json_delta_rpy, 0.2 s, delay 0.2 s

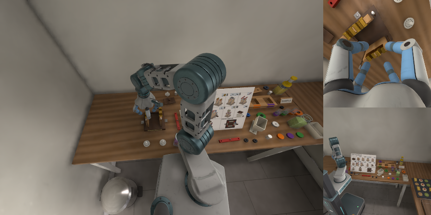R 381 332 165, 1 1 -100, -42 91 0, 62, tips 0 -41 158, 40 0 158, 0 40 158, -41 0 158. Base. Head 10 55. Camera 10 175 767, 56 10 -82, 17 -98 0

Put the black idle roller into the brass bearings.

{"arm": {"position": {"x": 21.1, "y": -19.0, "z": 14.3}, "rotation": {"roll": 0.6, "pitch": -0.2, "yaw": -8.2}, "grip": 0.48}}
